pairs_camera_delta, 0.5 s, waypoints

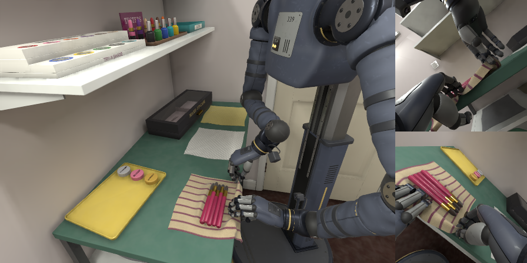R 153 171 755, 6 86 50, -98 -4 18, 0, tips 16 48 124, 21 61 125, 4 55 125, -13 52 121, -28 54 109. L 130 261 682, -75 42 51, 60 76 25, 46, tips 15 -16 124, 21 -77 125, 4 -77 125, -13 -78 121, -27 -79 110. Base. Camera 1021, -6 -86 -50

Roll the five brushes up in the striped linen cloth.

R: position x=-8 y=+0 z=+3 thumb thumb_x=+2 thumb_y=+18 thumb_z=-8 index index_x=-1 index_y=-10 index_z=-3 middle middle_x=+1 middle_y=-6 middle_z=-2 ring ring_x=+0 ring_y=+0 ring_z=+0 little little_x=+0 little_y=+0 little_z=+0 | L: position x=-9 y=+0 z=+2 grip=-1 thumb thumb_x=+0 thumb_y=+0 thumb_z=+0 index index_x=+0 index_y=+0 index_z=+0 middle middle_x=+0 middle_y=+0 middle_z=+0 ring ring_x=+0 ring_y=+1 ring_z=+0 little little_x=+0 little_y=+0 little_z=+0 | base forward=+0 left=+0 turn_left=+0.0
